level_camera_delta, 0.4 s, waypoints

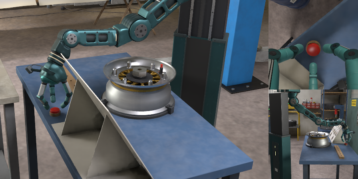R -255 767 1437, 0 100 0, 68 0 73, 47, tips 0 -32 152, 27 16 152, -27 16 152. Base. Camera 813, 2 44 90, 100 -4 0

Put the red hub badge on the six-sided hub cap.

R501521500500501500501t500500500i501500500m500500500 B500500500
